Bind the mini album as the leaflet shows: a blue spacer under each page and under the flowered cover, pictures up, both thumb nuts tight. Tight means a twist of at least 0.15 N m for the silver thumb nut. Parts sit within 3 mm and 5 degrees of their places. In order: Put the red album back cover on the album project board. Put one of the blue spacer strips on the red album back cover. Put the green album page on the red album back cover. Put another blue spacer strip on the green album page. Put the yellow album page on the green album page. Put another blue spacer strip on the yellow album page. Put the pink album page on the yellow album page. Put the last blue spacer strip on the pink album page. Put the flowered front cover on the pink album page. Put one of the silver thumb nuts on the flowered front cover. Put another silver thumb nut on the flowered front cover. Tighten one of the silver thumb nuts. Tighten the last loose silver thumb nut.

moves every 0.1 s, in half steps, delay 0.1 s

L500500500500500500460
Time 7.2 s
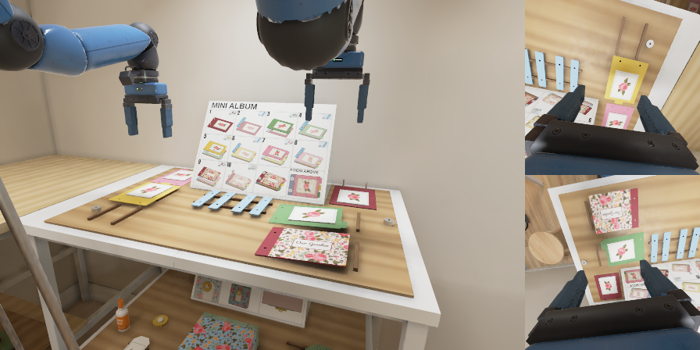C516 R537513411500600500404500527094e512479339 L425528446500600500404500527094e404479370

R500512500 L504506489500500500460
R502534500 L510518474500500500460
R508558497 L518526452
R514574498500502500500 L527522432500500500460
R530574497 L533516419500500500467
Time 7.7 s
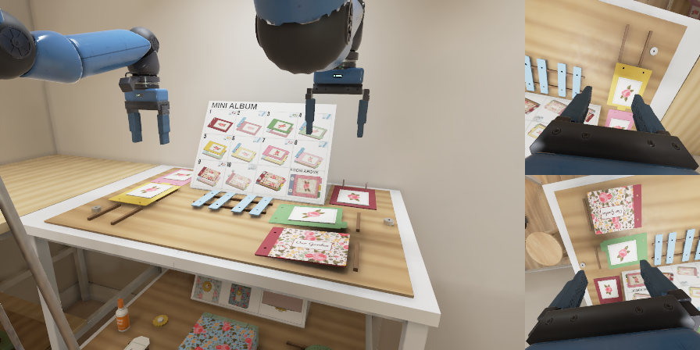C516 R539525411500600499404500528094e512481337 L429532437500600500404500527057e404484361

R552560495502502500500 L536512417
R558540496 L536508415
R550524497 L535504413
R530510499 L534504415
R510502498 L531504420
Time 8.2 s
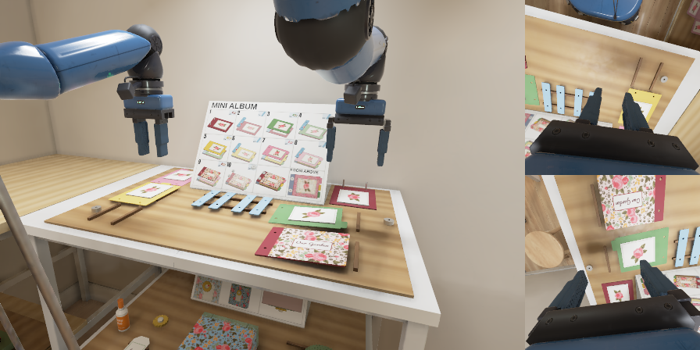C516 R551535410500600500404500528094e517479338 L439534413500600501404500527038e403492343

L525502433
R500498500 L520502450
L513502469
hold
R500500500
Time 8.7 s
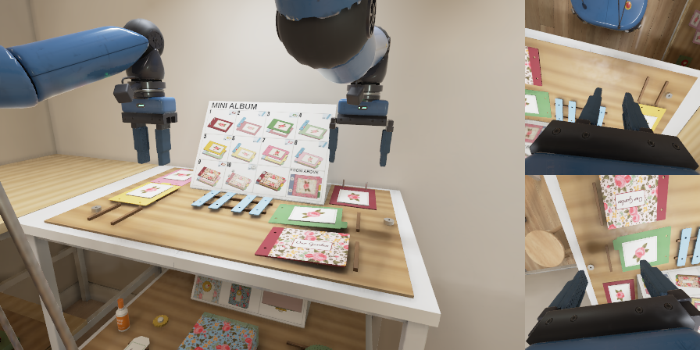C516 R551535410500600500404500528094e517479338 L444535402500600500404500527038e401494336

L500500500
hold
B502500500
B505500500
B511500499
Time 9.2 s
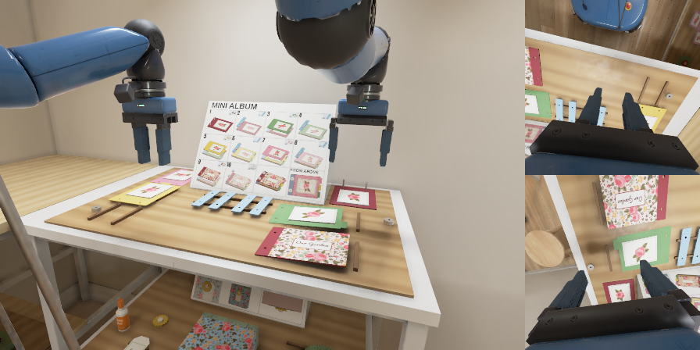C516 R552535410500600500404500528094e517479338 L444535402500600500404500527038e402493337

B516500499
B521500499
B525500498
B529500498
B530500498
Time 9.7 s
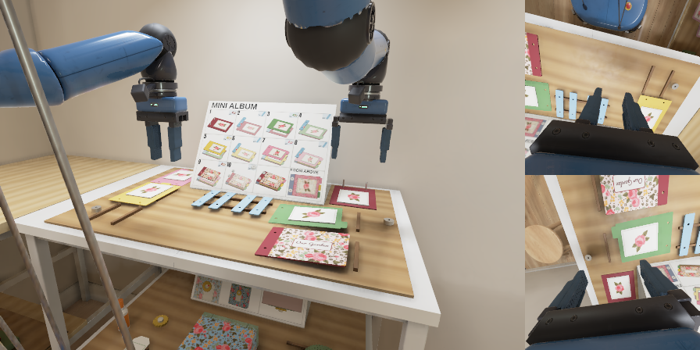C516 R555535420500600500404500529094e520479346 L448535412500600500404500527038e404494346

B532500498
B533500498
B532500498
B530500498
B529500498
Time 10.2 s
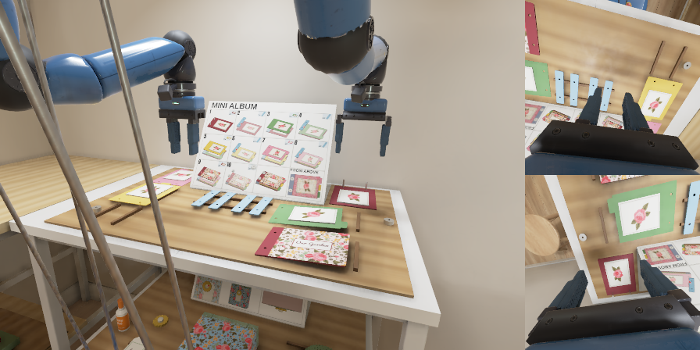C516 R562535438500600500405500530094e526479366 L454535431500600500404500528038e410493366

B526500498
B522500498
B517500499
B513500500
B507500500
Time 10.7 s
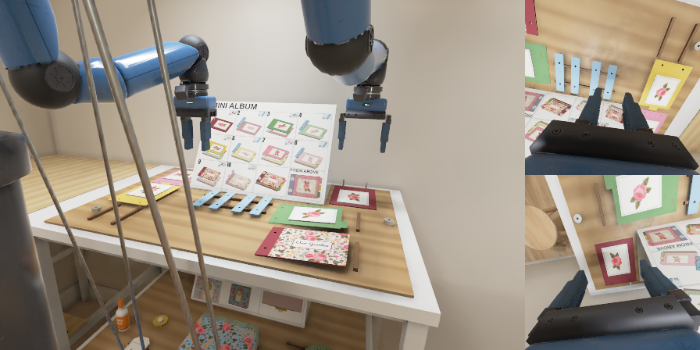C516 R565535448500600500405500530094e529479375 L458535441500600500404500529038e414493376

hold
hold
hold
R500504498e500506500 L500506498e500506500
R500520502e500520500 L500520502e500520500
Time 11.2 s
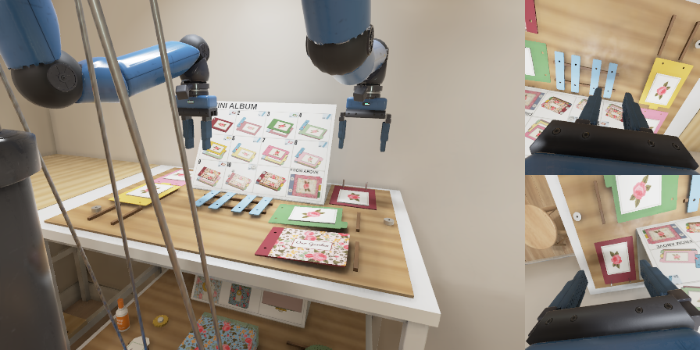C516 R565535448500600500405500530094e530479377 L458535442500600500404500529038e414494377

R500536502e500534500 L500534502e500534500
R500546502e500540500 L500544502e500540500
R500550500e500540500 L500550500e500542498
R500544498e500540500 L500546498e500540498
R500538498e500540500 L500538498e500540500
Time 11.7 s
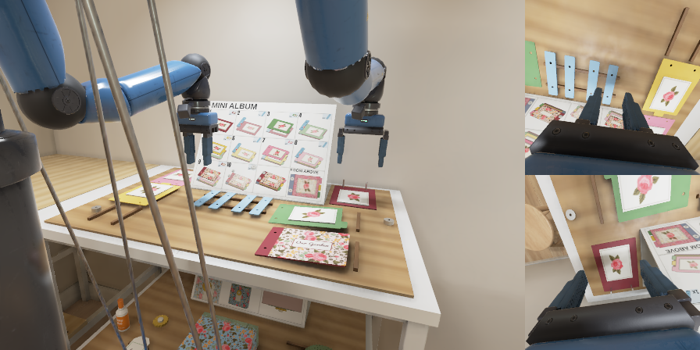C516 R566546448500600500405500530094e530487377 L458547442500600500404500529038e414502377

R500538500e500540500 L500538500e500540500
R500540500e500540500 L500540500e500540500
R500540500e500540500 L500538500e500540500
R500540500e500540500 L500538500e500540500
R500532500e500540500 L500534500e500540502
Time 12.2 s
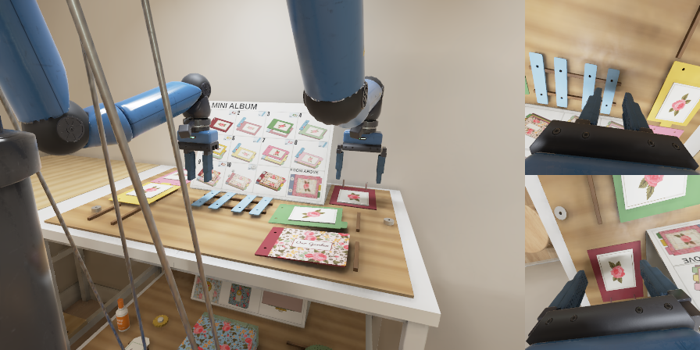C516 R566558448500600500405500530094e530498377 L458557442500600500404500529038e414513377

R500518500e500534500 L500520500e503534504
hold
hold
hold
hold
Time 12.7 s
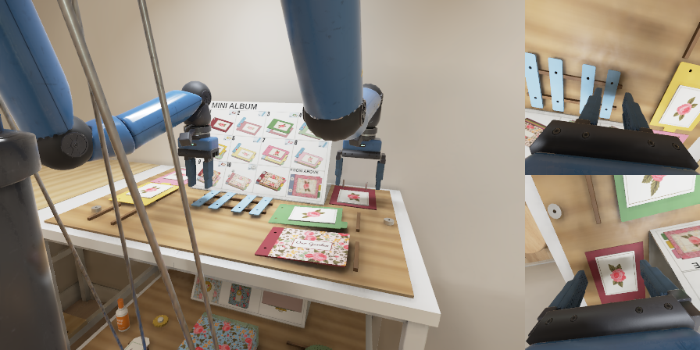C516 R566561448500600500405500530094e530505377 L458561442500600500404500529038e414520377

hold
R505502515
R512502530
R513500536
R512500530
R507500517500500500500
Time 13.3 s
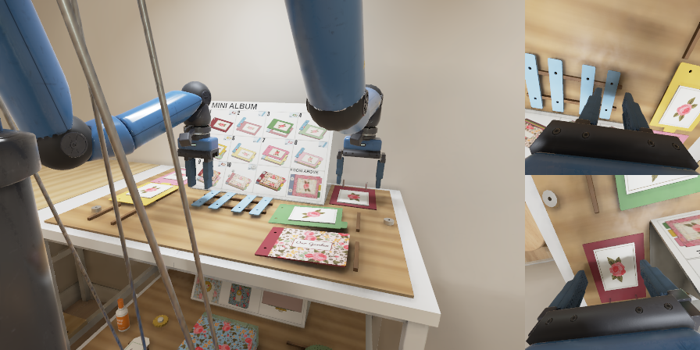C516 R568561454500600500405500530094e533499383 L458561442500600500404500529038e414520377

R501500506
hold
hold
R492522500
R484546501
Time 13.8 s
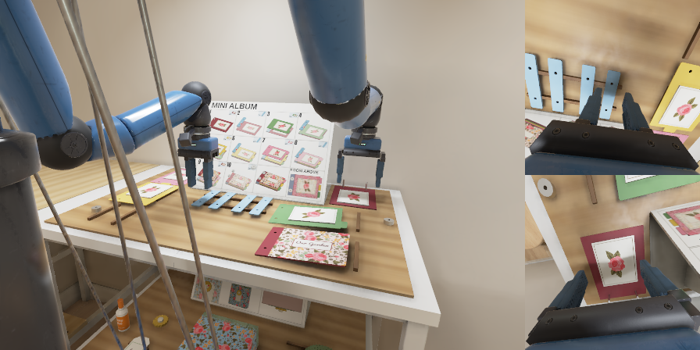C516 R568561456500600500405500530094e533498384 L458561442500600500404500529038e414520377

R486552501
R496544501
R500526500
R500508500
hold
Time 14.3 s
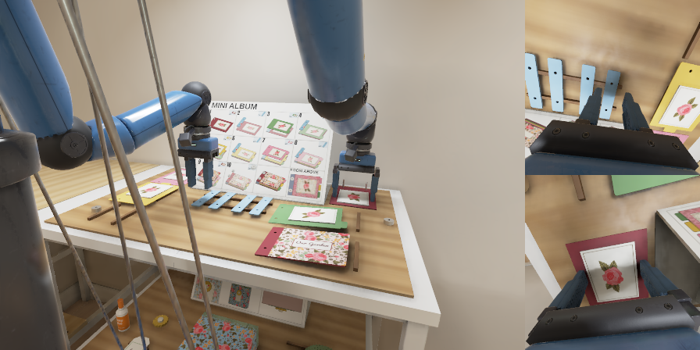C516 R566573456500600500405500530094e532498385 L458561442500600500404500529038e414520377

R500500500
R500500500500500500460
R500500500500500500460
R500500500500500500460
hold
R500500500500500500460
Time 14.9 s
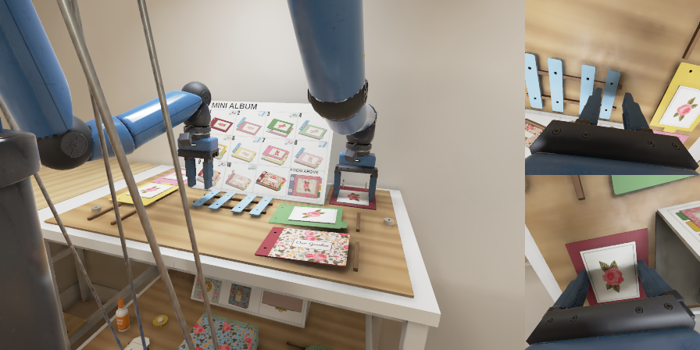C516 R566573456500600500405500530085e533497386 L458561442500600500404500529038e414520377

R500500500500500500490
R500500500500500500490
R500500500500500500490
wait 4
R500476498
R498452492
R494444467
R485452436
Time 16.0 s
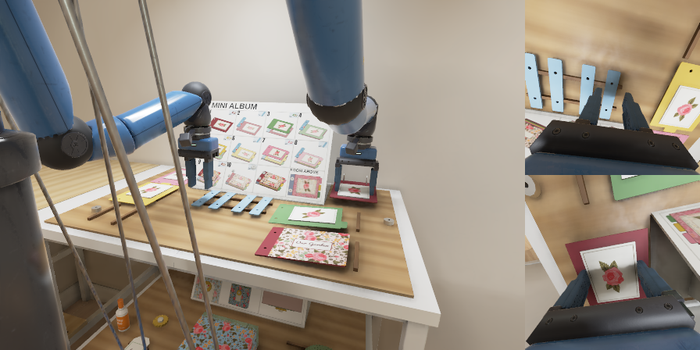C516 R566566455500600500405500530084e532499384 L458561442500600500404500529038e414520377

R479470412
R476490399
R475500393
R476502395
R468502398
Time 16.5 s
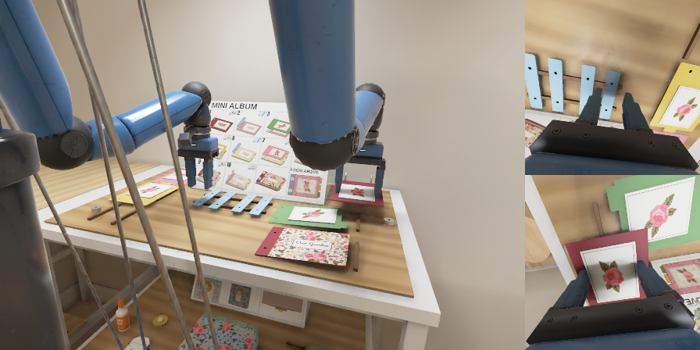C516 R560561430500600501405500530084e524514362 L458561442500600500404500529038e414520377

R457502402
R437502415498492500500
R421500430498482500500
R407500453500462500500
R399502473500444500500
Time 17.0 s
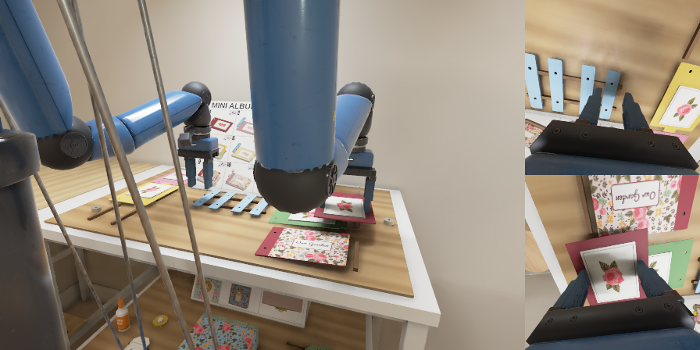C516 R541561406500600500401500515084e509522336 L458561442500600500404500529038e414520377

R394502488498436500500
R393500496498434502500
R392500501500434502500
R392502501500434502500
R392500501500434502500
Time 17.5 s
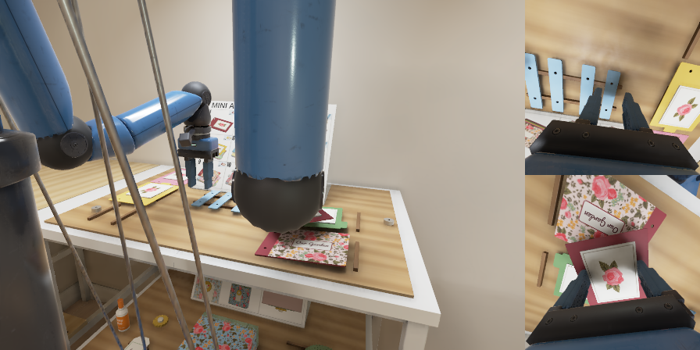C516 R512561405501600500410501455084e506522327 L458561442500600500404500529038e414520377

R392500501500434502500
R390500501500434502500
R390502501498434502500
R394510502498434500500
R405522502500440502500
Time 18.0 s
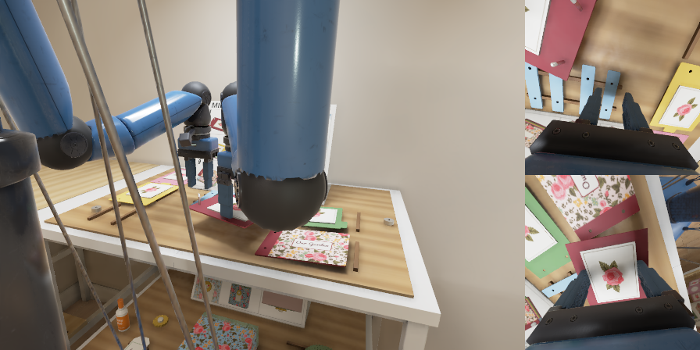C516 R483562405501600500453500412084e506522330 L458561442500600500404500529038e414520377

R435540500500460502500
R469552500500482502500
R490546500
R498530500
R500514500
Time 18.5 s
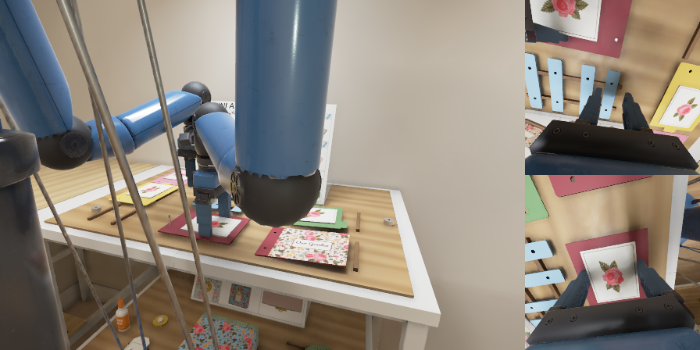C516 R474573405500600500470500404084e505522331 L458561442500600500404500529038e414520377

hold
hold
L507506513
L513516526500502500500
L514530528
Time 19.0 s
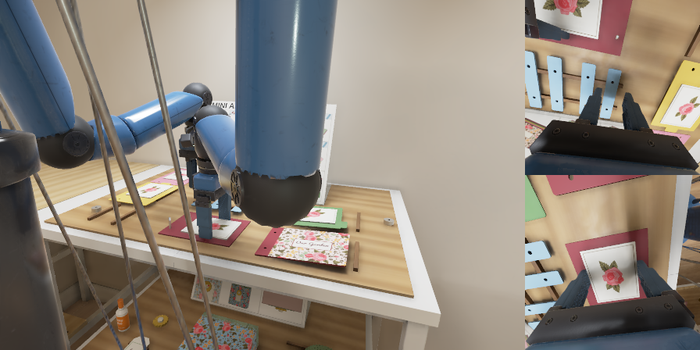C516 R474573405500600500470500404084e505522331 L459562444500600500404500529038e415519378

L510540522500502500500
L505536513
L501526506
L500516500
L500508498
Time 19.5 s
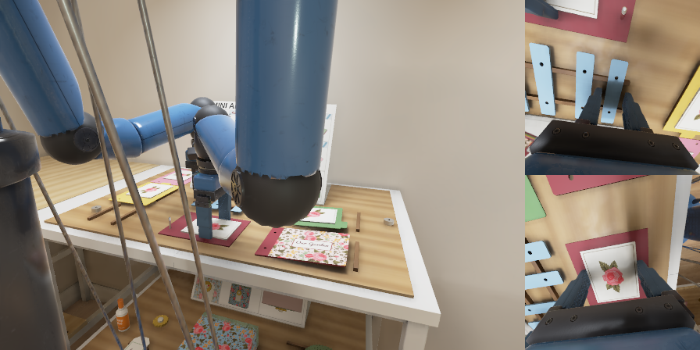C516 R474573405500600500470500404084e505522331 L461571448500600500405500530038e417518382

hold
hold
R500502500500500500510 L500498500500500500462
hold
hold
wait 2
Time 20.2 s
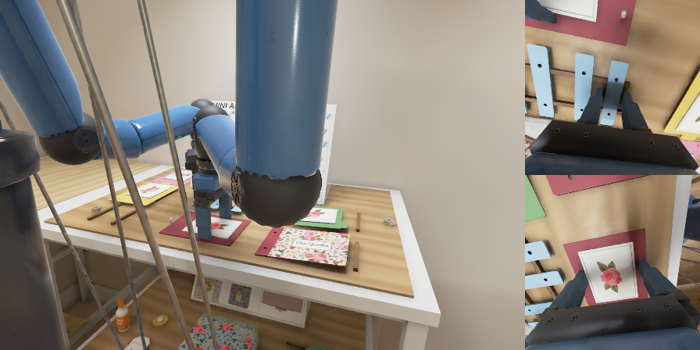C516 R474573405500600500470500404094e505522331 L461571448500600500405500530025e417518381

hold
hold
hold
R500478500 L500480500
R502456502500504500500 L497460496
R511448506500522500500 L485454476
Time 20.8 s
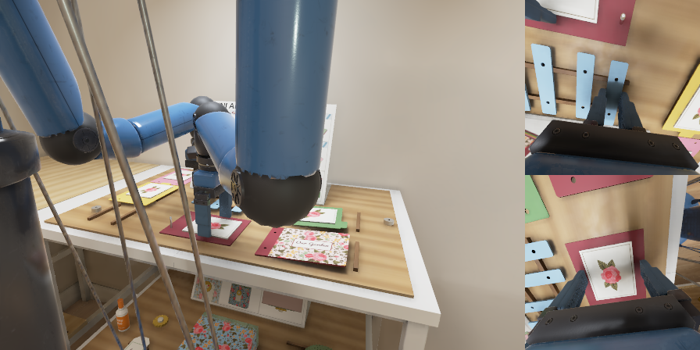C516 R475568405500600500469500405094e505522332 L460567448500600500405500530025e417518381

R522454510500544500500 L470458453500500500500
R533470514500564500500 L461474434
R542486516500580502500 L455494425
R546494518502586502500 L455502425
R549498519502586500500 L458502431
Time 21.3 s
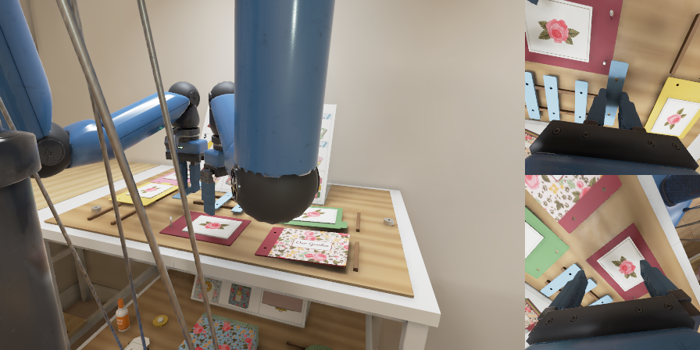C516 R483561408499600501424500435094e505522333 L451561433500600500405500530025e409521370

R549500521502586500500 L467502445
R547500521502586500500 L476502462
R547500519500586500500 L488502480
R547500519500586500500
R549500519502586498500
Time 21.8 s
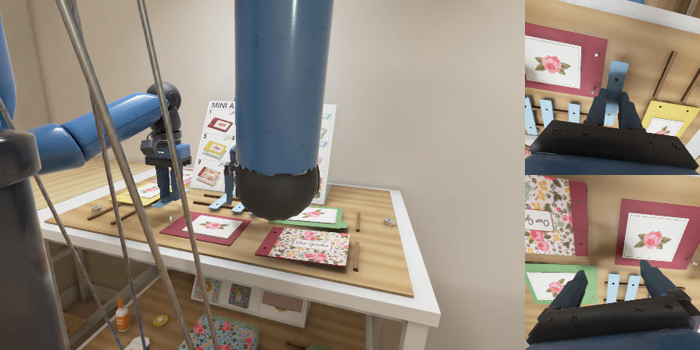C516 R497561414500600502402500519094e505522336 L445562422500600500405500530025e401522358

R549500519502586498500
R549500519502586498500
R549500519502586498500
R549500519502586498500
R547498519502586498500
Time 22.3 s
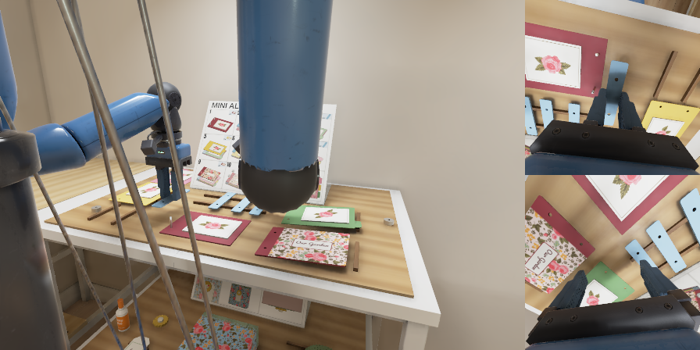C516 R511561420504600502448500585094e506521341 L445562422500600500405500530025e401522358

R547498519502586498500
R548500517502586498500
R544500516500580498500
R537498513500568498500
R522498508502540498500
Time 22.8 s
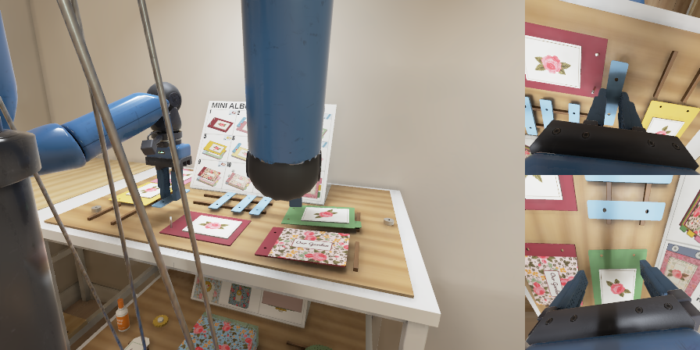C516 R523561424505600498521501598094e509520348 L445562422500600500405500530025e401522358

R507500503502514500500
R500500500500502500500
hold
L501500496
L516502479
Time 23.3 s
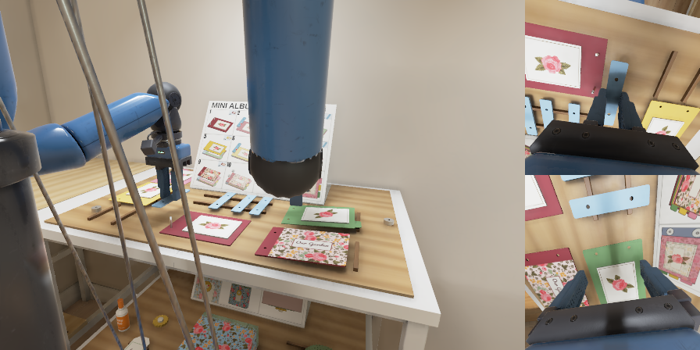C516 R524561425506600498528500596094e509520349 L445562421500600500405500530025e401522358

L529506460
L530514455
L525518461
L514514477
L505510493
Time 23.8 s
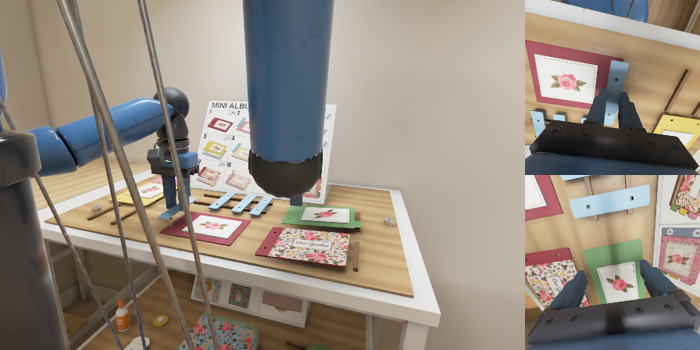C516 R524561425506600498527500596094e509520349 L452565412500600500405500530025e398522355

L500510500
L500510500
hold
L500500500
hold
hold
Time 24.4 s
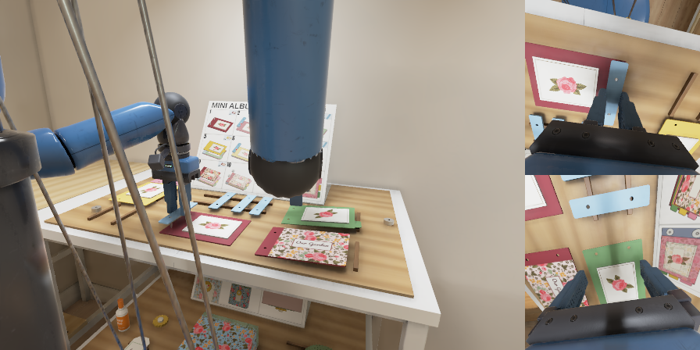C516 R524561425506600498527500596094e509520349 L452567412500600500405500530025e397522355

R516506499 L500510500
R532516496500498498500 L500522500
R536530495 L500524500
R530540496500498498500 L500520500
R518538497 L500514498
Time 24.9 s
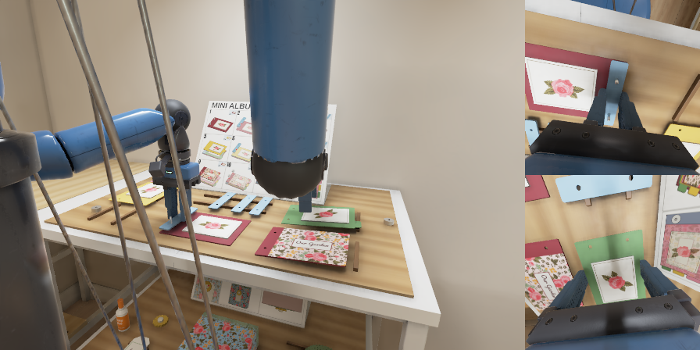C516 R530566424506600498527500596094e510520348 L452571412500600500405500530025e397522355

R506530499 L500506500
R500518500
hold
hold
R500500500500500500460 L500500500500500500513
R500500500500500500460
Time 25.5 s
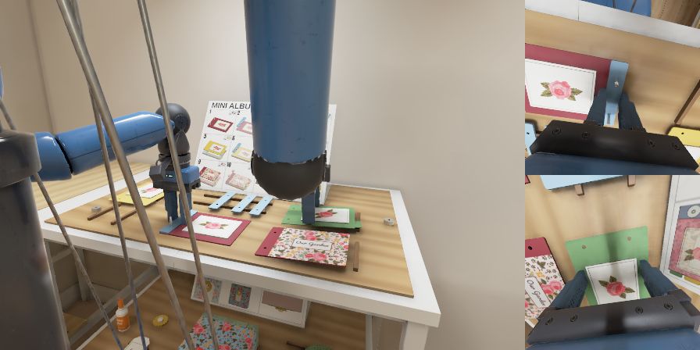C516 R531572424507600498526500597094e510520347 L452573412500600500405500530025e397522354

R500498500500500500460
hold
R500500500500500500460
R500500500500500500490
R500500500500500500490
R500500500500500500490
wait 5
R500478498 L500478500
